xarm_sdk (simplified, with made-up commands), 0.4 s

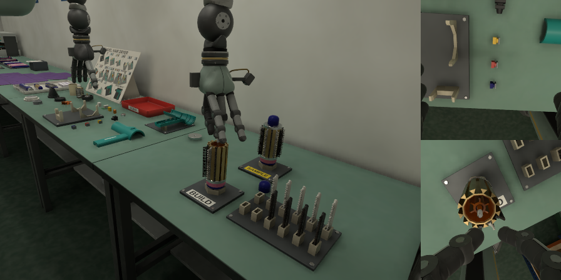R 398 -281 182, -5 -10 -99, -38 -92 11, 14, tips 0 -16 145, 23 94 136, 0 15 147, -23 95 136. L 402 438 182, 0 0 -100, 0 -100 0, 126, tips 0 76 145, 23 -74 147, 0 -74 147, -23 -74 147. Base. Camera -47 -697 404, 67 64 -38, 70 -71 4
right.set_servo_cartesian([398.0, -281.1, 182.2, 173.8, 0.5, -22.2])
right.set_gripper_position(92)
right.move_thumb(0.0, -16.3, 145.2)
right.move_index(23.0, 94.1, 136.4)
right.move_middle(0.0, 15.0, 146.8)
right.move_ring(-23.0, 94.8, 135.5)
left.set_servo_cartesian([401.7, 438.2, 181.8, 179.8, 0.1, 0.0])
left.set_gripper_position(850)
left.move_thumb(0.0, 75.8, 144.9)
left.move_index(23.0, -74.1, 146.5)
left.move_middle(0.0, -74.1, 146.5)
left.move_ring(-23.0, -74.1, 146.5)
base.move(0.0, 0.0, 0.0)

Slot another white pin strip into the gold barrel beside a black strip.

right.set_servo_cartesian([441.0, -381.7, 179.4, 174.6, 0.6, -10.6])
right.set_gripper_position(98)
right.move_thumb(0.0, -16.9, 145.2)
right.move_index(23.0, 101.4, 129.8)
right.move_middle(0.0, 15.5, 146.8)
right.move_ring(-23.0, 101.8, 129.5)
left.set_servo_cartesian([401.5, 436.9, 182.4, 179.9, 0.1, 0.0])
base.move(0.0, 0.1, 0.0)
